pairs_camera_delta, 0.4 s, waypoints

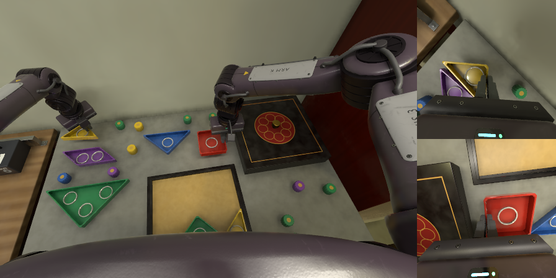R 62 1 736, 0 54 84, -99 12 -8, 3. L -494 -48 776, -19 38 90, 67 -63 41, 3. Base. Camera 1498, 0 -54 -84

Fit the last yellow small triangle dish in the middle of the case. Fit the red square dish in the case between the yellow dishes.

R: position x=+33 y=+44 z=-41 rotation rx=+0.0 ry=-5.6 rz=-8.3 grip=-3 | L: position x=+66 y=+36 z=-25 rotation rx=-0.2 ry=+14.2 rz=+21.7 grip=-3 | base forward=+0 left=+0 turn_left=+0.0
